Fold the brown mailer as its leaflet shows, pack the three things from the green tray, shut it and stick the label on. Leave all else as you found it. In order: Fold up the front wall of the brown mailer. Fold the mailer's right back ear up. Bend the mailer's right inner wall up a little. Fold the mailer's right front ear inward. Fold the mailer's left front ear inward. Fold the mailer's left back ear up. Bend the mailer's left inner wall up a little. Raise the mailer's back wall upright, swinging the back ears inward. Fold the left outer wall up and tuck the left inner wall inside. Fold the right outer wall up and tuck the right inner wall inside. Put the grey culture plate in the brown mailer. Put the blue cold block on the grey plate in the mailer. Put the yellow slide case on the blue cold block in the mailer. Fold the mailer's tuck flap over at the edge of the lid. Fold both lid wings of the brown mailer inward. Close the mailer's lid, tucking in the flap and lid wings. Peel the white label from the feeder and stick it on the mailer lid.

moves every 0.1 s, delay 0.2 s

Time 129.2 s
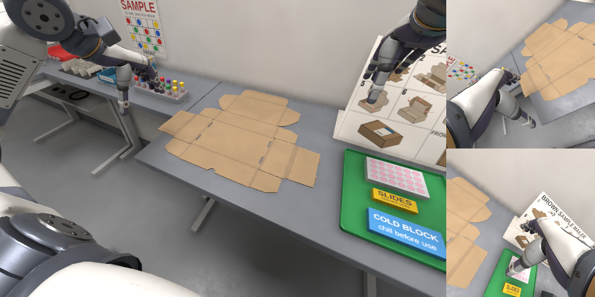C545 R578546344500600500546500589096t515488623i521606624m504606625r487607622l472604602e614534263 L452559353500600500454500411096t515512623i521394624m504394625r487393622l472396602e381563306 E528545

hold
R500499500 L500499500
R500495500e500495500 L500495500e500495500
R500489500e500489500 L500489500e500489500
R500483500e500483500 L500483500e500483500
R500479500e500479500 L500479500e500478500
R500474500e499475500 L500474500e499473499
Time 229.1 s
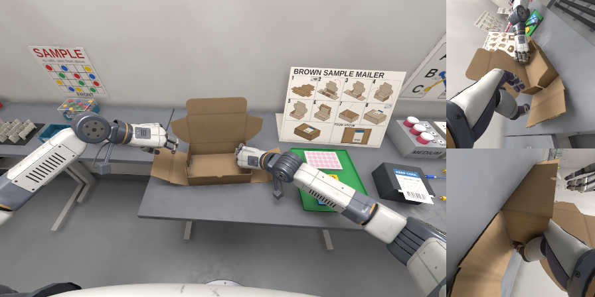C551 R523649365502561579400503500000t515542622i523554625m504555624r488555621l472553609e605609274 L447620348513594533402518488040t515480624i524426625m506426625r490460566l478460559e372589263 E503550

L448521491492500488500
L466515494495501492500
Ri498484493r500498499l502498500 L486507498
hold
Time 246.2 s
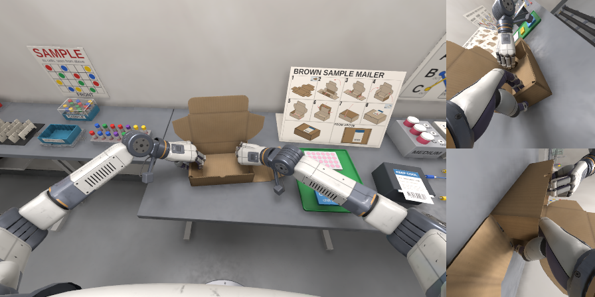C551 R523649365502568573400503500000t515541623i520553625m504553624r488552620l473551609e605606277 L473643348515597520403518486027t514472624i523431625m507431624r490457556l478458552e389605277 E503550

Rr500498499 Lt503477493i499512498m499512497r500499498l501499498
L499501500500500499500t504471489i499514496m499514495r500500497
L499500500500500497500r500500497l501499498
L499499501501500496500t503475489i499511496m500512495r500500497l500499498
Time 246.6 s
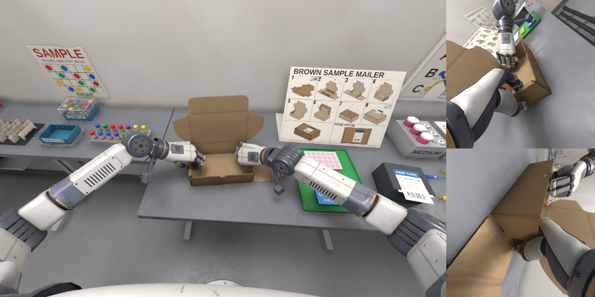C551 R523649366503568573400503500000t515541623i520554625m504553624r488552620l473551609e605606277 L473644348515597520403518486015t515466623i523436624m506436624r490459562l479460556e389605276 E503550

R499502500 L499499502501499495500t502475490i498511497l500499498e496499496
L499499501501499495500r500499497l500500498
Lt502476490m499513495r500499497l500499498
L500500501500500498500l500499498
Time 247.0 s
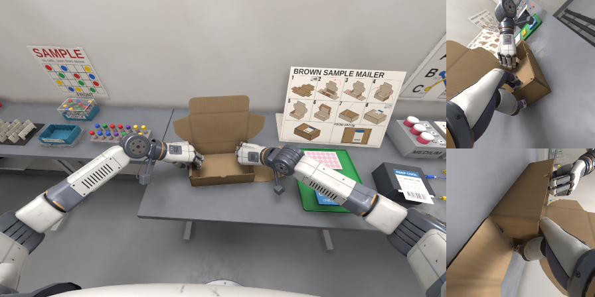C551 R523649366502568573400503500000t516541623i520554625m504553624r488551620l473551609e605606277 L472644348520596521404524486014t515465623i523437624m507436624r490459559l478459554e387604274 E503550

hold
L500500501i499512496r500499499l500500499
Rr500500501
hold
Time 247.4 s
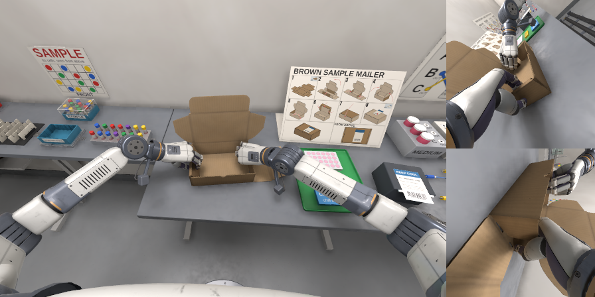C551 R523649366503569573400503500000t516541623i520554625m504553624r488551620l473551609e605606277 L472644348523595521404526486013t515464623i523437625m506435625r490458557l478458551e387605274 E503550

hold
Rr500498499 L501500500501500502500
L502500500502500505500
L503501500503500507500t502478491i498511496r500499499
L503501500503499507500t501481492i499509497m500510495
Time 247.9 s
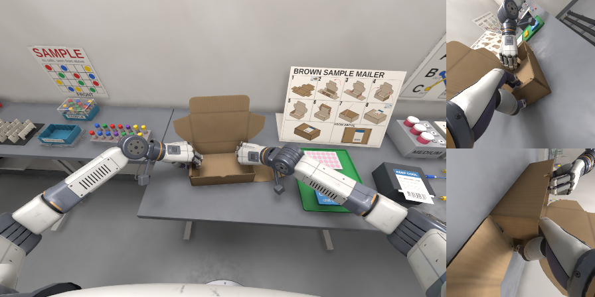C551 R523649366503568573400503500000t516541623i520554625m504553624r488551621l473551609e605606277 L472643348520596522404523486013t515464623i523437625m506436625r490458556l478458551e387604274 E503550

L503501499503499506500t501486495i499506498m500508497
L503501500503499506500t500490497i500503499m500505498
L503501500503500507500t500496499i500501500m500501500
L503501500503500507500t500500499i500498500m500498500
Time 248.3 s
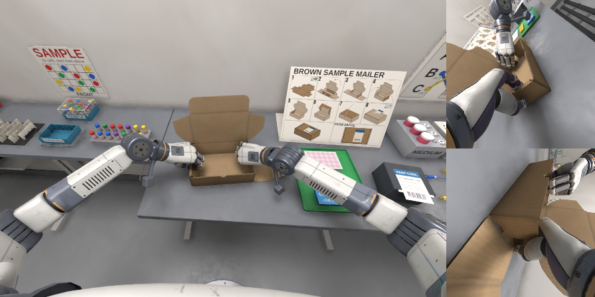C551 R523649366503569573400503500000t516541623i520554625m504553624r488551621l473551609e605606277 L473644348511596526402515486014t515466623i523437624m507437624r490457556l478458551e388604276 E503550

L503502500503499507500t500502499i500496500m500496500
L503502500503499507500t500499499i500499500m500498500
L503503500501500511500t500499499i500499500m500498500
L503503500499500516500t500501501i500497501m500499501r500503510l501503509
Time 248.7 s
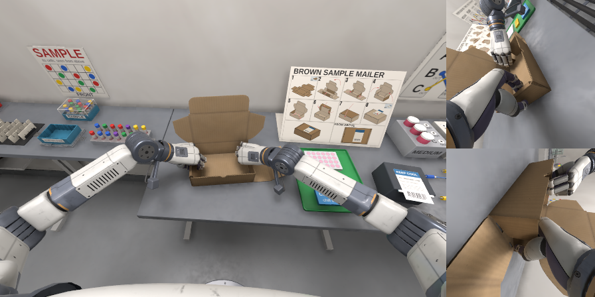C551 R523649366503569573400503500000t516541623i520554625m504553624r488551621l473551609e605606277 L473644348502595530401506485022t515470623i523434624m507434624r490457556l478458551e389604277 E503550

L503504501497500519500t500497500i500499500m500501500l501502508
L503503501497500518500t501490498i500503500m499504499r500502505l501501504
L501502501498500512500t502485496i499507499m499507498r500499498l501499498
Lt502487496m500505498r500500497
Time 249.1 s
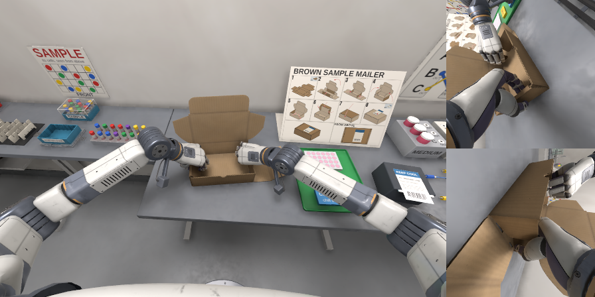C551 R523649366503569573400503500000t516541623i520554625m504553624r488551621l473551609e605606277 L473645348480594528402484486022t515470624i523432625m506434625r490460564l479461558e395604285 E503550

Lt501489497m500504499r500500497l501500498
Lt501487496i500505498m500506498r500500497l500500498
Lt502478492i499510497m500510497l500500498
L500501501500500499500t503472489i499513496m499513495r500499497l500500498
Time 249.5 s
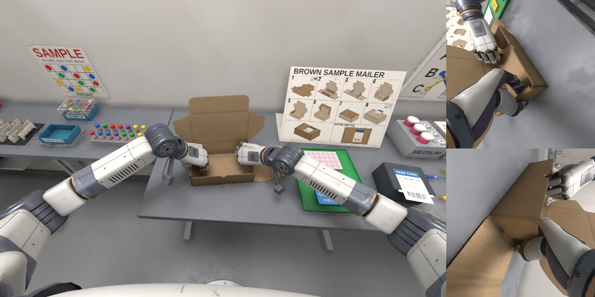C551 R523649366503569573400503500000t516541623i520554625m504553624r488551621l473551609e605606277 L474645348476593528403480486020t515469624i523434625m506435624r490460560l479460555e396604287 E503550

L498501500501500493500l500499498
L497500500502500487500t503471488m499513495
L496499500503500482500r499499498
L497499500503500480500i498511496m500511495l500499499
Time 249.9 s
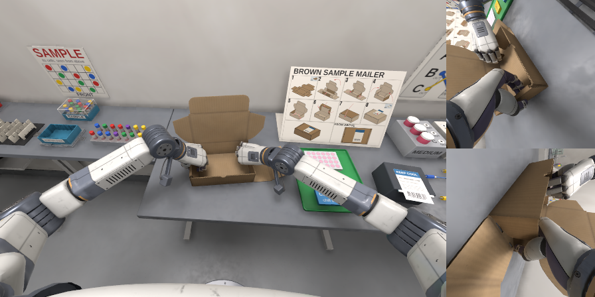C551 R523649366503568573400503500000t516541623i520554625m504553624r488551620l473551609e605606277 L473645348484594529402488486012t515465623i523437624m505438624r490459557l479459552e393604283 E503550

Rt506523489r500500501 L497498500503500480500t503478490i498511496m500512495
Ri499479490m500498499r500499500 L497498500503500480500t503481492i499510497m500512495r500499499
L497498501503500481500
L496499501503499481500t503480492i499510497m499513494
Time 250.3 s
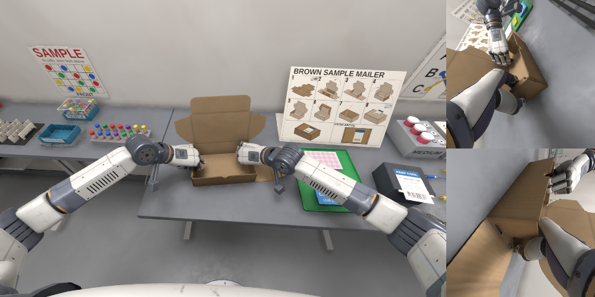C551 R523649366503568573400503500000t516541623i520554626m504552624r488550621l473551609e605606277 L472645348509594532402514486004t515459621i523441623m506440624r490458556l478458551e386604274 E503550

R498503498 L496499501503499480500i498510496m499514493
L496500501503499480500
R498504498499499499500 L496501501503500481500
L497501500503500482500i498511495m498517491
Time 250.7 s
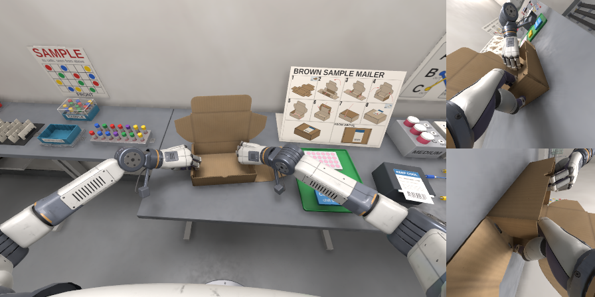C551 R523649366503568573400503500000t517541623i522554626m504552624r488550620l473551609e605605277 L472644348532588536409539487004t514458621i523441624m507438626r490457556l478458551e384605266 E503550

L498500500502500488500
L499499500501500494500
hold
hold
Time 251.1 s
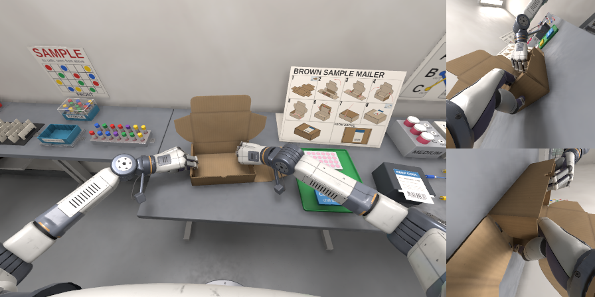C551 R523649366503568573400504500000t517541623i522554626m504552624r488550620l473551609e605605277 L471645348545581538416553488004t513458621i523440624m506437626r490457556l478458551e386610261 E503550

Lt506482493i499512496m499518490
hold
L501498499
L501497499
Rt504523489i497478489r500498500 L501497499
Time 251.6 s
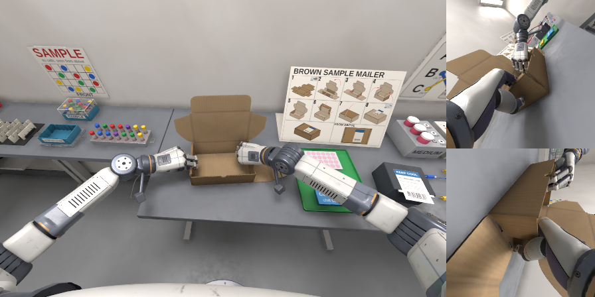C551 R523649366503568573400504500000t517541623i522554626m504552624r488550620l473551609e605605277 L471644348545581537416553487005t513459622i523441624m505438626r490457556l478458551e386610261 E503550

hold
hold
Lt507481492i498511496m500518489
Rr501497499
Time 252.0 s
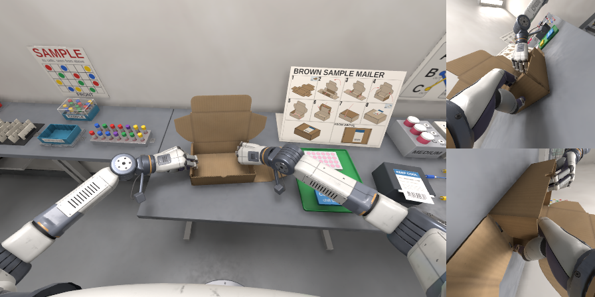C551 R523649366503569573400504500000t516541623i521554626m504552624r487549621l473551609e605605277 L471644348545581537416553487005t513459622i523441624m506438626r490457556l478458551e386610261 E503550

Rt502512495i499489495m500499499r500499499 L501499500500501501500
Rt501500500i500499500m500499500r500501500 L503500500497501507500
Rt500498500i500502500m500502500r500503500l500502500 L504500501495502513500
Rt500496500i500504500m500505500r500504500l500505500 L505501501494502515500
Rt500500499i500502500m500502500r500502500l500502500 L504502502494502516500
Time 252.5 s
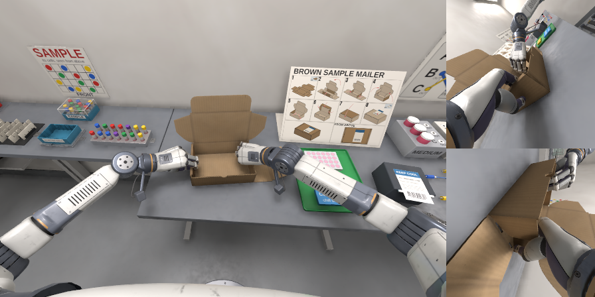C551 R523649366503569573400504500000t516539623i521555626m504553624r488550621l473551609e606605278 L472644348537586534411544487004t514459622i523441624m507439625r490457556l478458551e384606265 E503550

Rt500498500i500504500m500503500r500503500l500503500 L504503501493501516500
Rt500492500i500511500m500508500r500511500l500509500 L504502501494501516500
Rt500489501i500512500m500509501 L504504501493501517500
Rt500486501i500513499m500510501r500513501l499511500 L504506501493502517500
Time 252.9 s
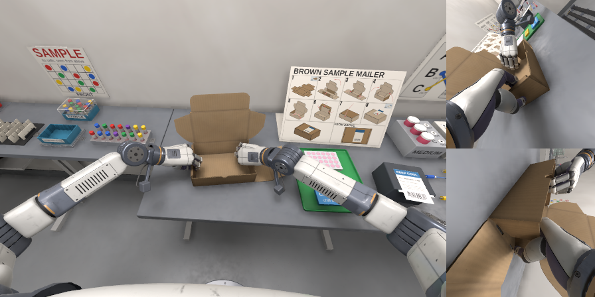C551 R523650365503569572400504500008t516535623i521559625m504558624r488555621l473557609e605605278 L472645348518595526403522486004t515460622i523442624m507440624r490457555l478458551e385602275 E503550

R500500501t500489501i500506500l499509500 L504507501493502517500
R502497496499500502500t499489500m500505500r500507501l499509500 L503508501494501514500t506479491i499508497m499514493
R506492488497500504500t500498500
R510488480495501505500t499500500i500501500m500504500r500504500l500505500 L500507499498500503500t505477490m499511495
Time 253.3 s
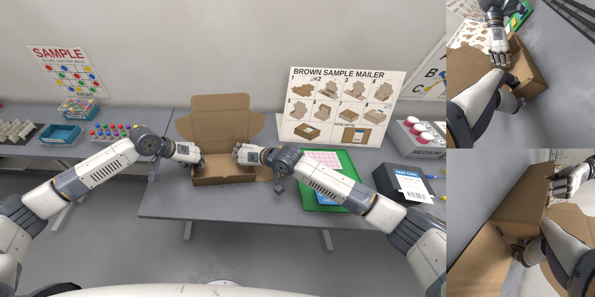C551 R523649365502569572400503500034t515521624i521571625m504568625r488568622l472569609e606605277 L473645348497598519401499487004t515462623i522443623m506443622r490457556l478458551e390600284 E503550

R511486478495501506500t500503500
R509484481493501505500
R507480488488500504500
R505475494483499502500
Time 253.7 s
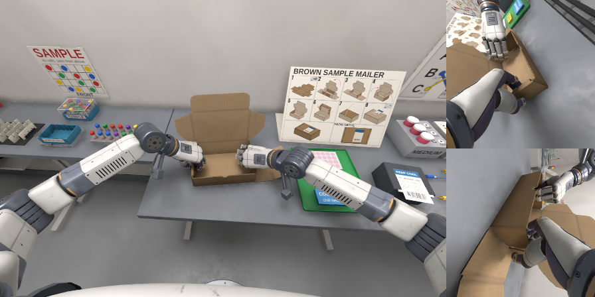C551 R527644357498574567400496501035t515521624i521571625m504571625r488572622l472574609e613602272 L473645348494598518401497487004t515462623i523443623m506443622r490457556l478458551e391600285 E503550

R504473498481499500500
R504472500480499500500t500501500
R507473502479499500500
R517471503482499504500t500503500i500499500m500499500l500499500
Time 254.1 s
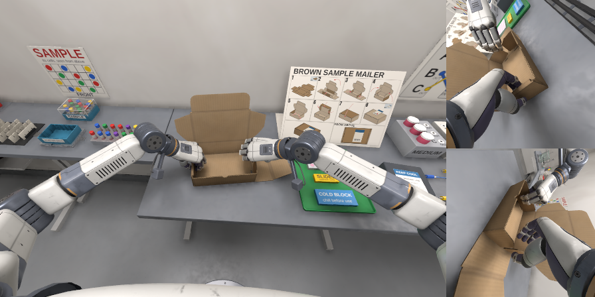C551 R528634354496588548400495501035t515522624i521572625m504571625r488572622l472574609e615594279 L473645348494598518401497487004t515462623i523443623m506443622r490457556l478458551e391600285 E503550

R530470504489498509500t500507499i500497500m500498500
R542477504494499513500t500501500i500499500m500499500r500499500
R548492505496499514500t500498500
R550510505495499514500t500497501
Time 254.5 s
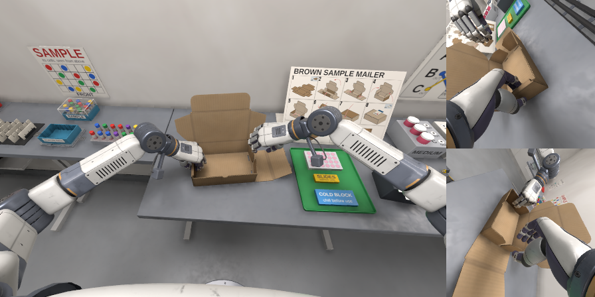C551 R538623354486594532401485500029t515526624i521570625m504570625r488572622l472573609e619588278 L473645348494598518401497487004t515462623i523443623m506443622r490457556l478458551e391600285 E503550

R551522506496499514500
R547529505496499514500l500499500
R539534504496499514500
R526538503496498514500i500499500r500499500 Lt504476489m499510496
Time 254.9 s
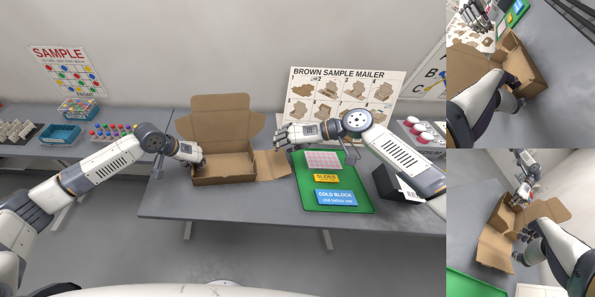C551 R558629355467591526406466500032t515523624i521570625m504570625r488571622l472573609e622592270 L473645348494598518401497487004t515462623i523443623m506443622r490457556l478458551e391600285 E503550

R513542502496498514500
R503535501497499511500
R499520501
R500506501499500501500
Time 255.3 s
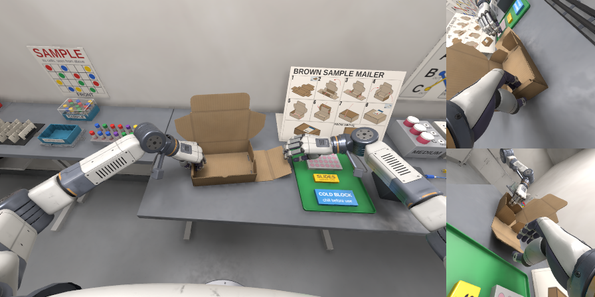C551 R564644356450584521414449500032t515523625i521570625m504570625r488570622l472573609e615601271 L473645348494598518401497487004t515461623i523443623m506442622r490457556l478458551e391600285 E503550

R500501501
hold
hold
R490501504500499500500
R480500506500498500500
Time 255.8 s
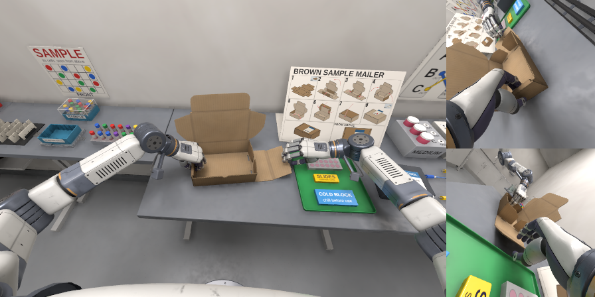C551 R564645356449584520415448501031t515524625i521570625m504570625r488570622l472573609e614601271 L473645348494598518401497487004t515461623i523443623m506442622r490457556l478458551e391600285 E503550

R475494505
R479485502e502496503
R481476499e507492500
R479469499500500500500e508491500
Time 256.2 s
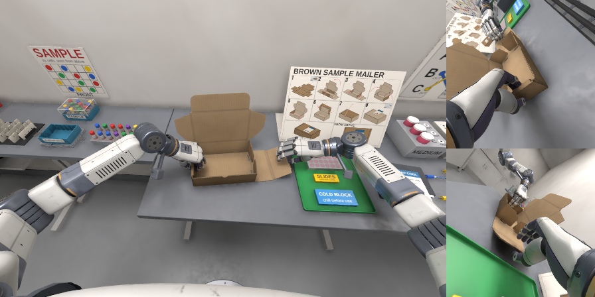C551 R557644357449584519415448499032t515523625i521570625m504570625r488570622l472573609e613602273 L473645348494598518401497487004t515461623i523443623m506442622r490457556l478458551e391600285 E503550

R474466498 Le499499501
R469465498
R463468498t500502499
R459474498t500503499 Lm499509497
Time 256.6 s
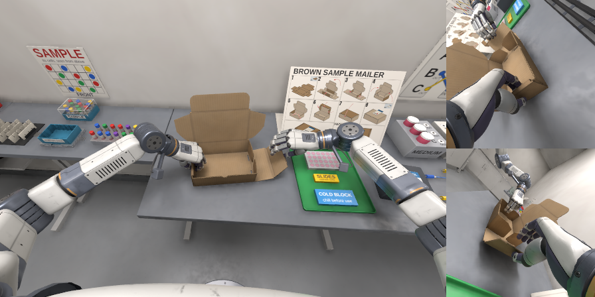C551 R548631356449584520414448499033t515522625i521570625m504570625r488570622l472573609e615598274 L473645348494598518401497487004t515461623i523443623m506443622r490457556l478458551e390599286 E503550

R456482497t500504499
R462490497
R493496500t501504500e500497503
R528501504t501501500i500502500m500501500r500502500l500501500e509493495
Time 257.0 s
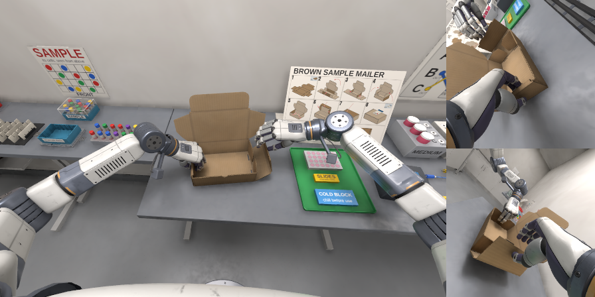C551 R532622355449584519414448499032t514523624i521570625m504570625r488570622l472573609e612598278 L473645348494598518401497487004t515461623i523443623m505442623r490457556l478458551e391599286 E503550

R551504506500500498500e515489491
R554507505499499496500t501497500i500504500m500503500r500504500l500503500
R553508504499499493500t501497500
R552510503499499492500t500495500i500504500m500504500r500504500l500504500
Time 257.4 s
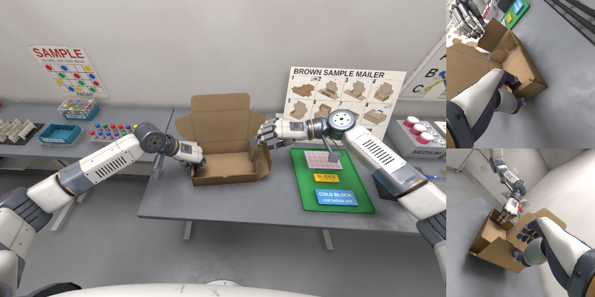C550 R542622356450585519414450499033t515524624i521571625m504571625r488572622l472573609e617595275 L473645348494598518401497487004t515461623i523443623m505442623r490457556l478458551e390599286 E503550

R552512502499500492500r500502500
R551512501499500493500t499495500i500503500m500504500r500503500l500504500 Lt504476489
R552512500499500492500e510488496
R548512500499499493500e508488498
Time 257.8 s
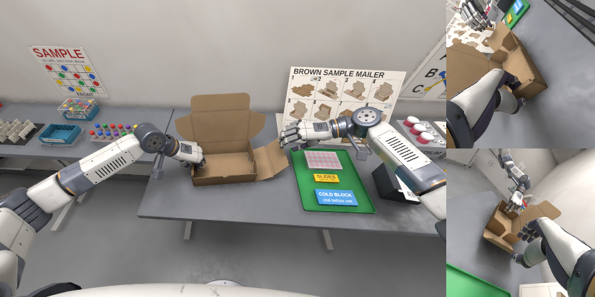C551 R563626356459589518409458499041t515519624i521575625m504575625r487576622l472577609e621591273 L473645348494598518401497487004t515461623i523443623m505442623r490457556l478458551e391599286 E503550

R532508501499500495500
hold
R501501501
hold
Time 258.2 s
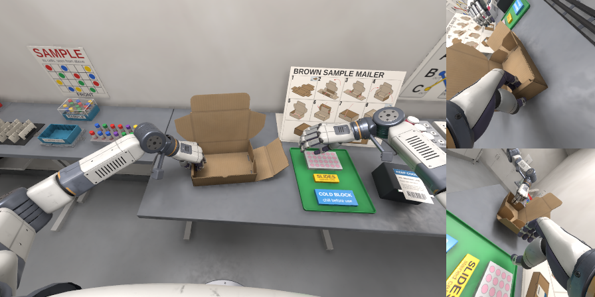C551 R579630356465592517406465499046t515516624i521577625m504578625r487577622l472580609e623588272 L473645348494598518401497487004t514461623i523443623m505442623r490457556l478458551e390599286 E503550

hold
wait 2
R500502502
hold
hold
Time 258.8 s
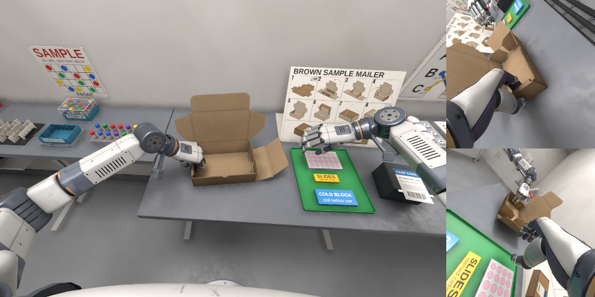C551 R579630356466592517406466499046t515516624i521577625m504578625r487577622l472580609e623588272 L473645348494598518401497487004t514461623i523443623m505442623r490457556l478458551e391599286 E503550

Lt503475488
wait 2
Ri500502500
Rt500493501i501509502m500504501r500495498l500499500
Rt500483501i502515501m501514501r501477487l503485498
Rt500477500i502523500m502523501r502466467l506464482
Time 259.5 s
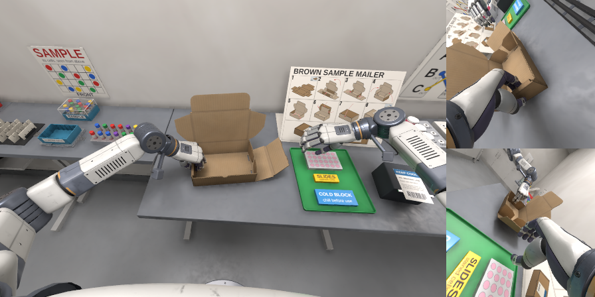C551 R579630356466592517406466499047t515516624i521578625m504578625r487577622l472580609e623588272 L473645348494598518401497487004t514461623i523443623m505442623r490457556l478458551e391599286 E503550

Rt501479498i502521497m502524499r502470452l506462463
Rt500486498r502484462l505476455
Rr501496480l502493471
hold
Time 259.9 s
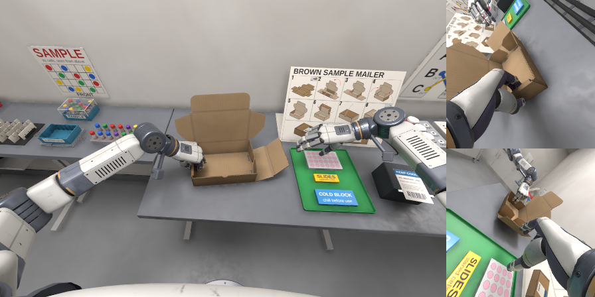C551 R579630356466592517406466499095t515492624i523602625m506602626r490541581l479541583e623588272 L473645348494598518401497487004t514461623i523443623m505442623r490457556l478458551e391599286 E503550

Rr500500498l500500498 Lm501508497
Rr500500498l500500498 L501508500500499496500
Rr500500498 L502510499501498489500
Rr500500498l500500498 L502512499501498487500
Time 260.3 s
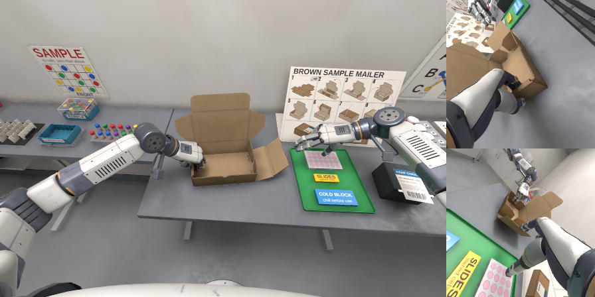C551 R579630356466592517406466499096t515488623i523602625m506606625r490539570l479538563e623588272 L473645348495598518401497487004t514461623i523443623m506442623r490457556l478458551e390599285 E503550

Rr500500498 L501512498500499491500
R500501502 Lt504481492i499505499m499507497
Rr500501499l500501499 L501513499t503484494i500503499m499506498
Lt502492497i500502499m500503499
